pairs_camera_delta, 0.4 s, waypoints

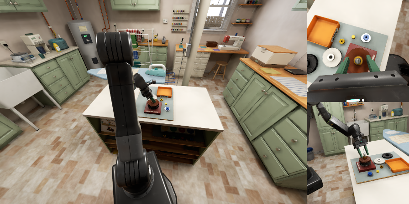R 0 -25 842, 48 55 68, 27 64 -72, 53. Camera 669, 0 -74 -67

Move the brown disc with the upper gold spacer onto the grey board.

position x=+0 y=+14 z=+12 rotation rx=+0.3 ry=-0.1 rz=+0.1
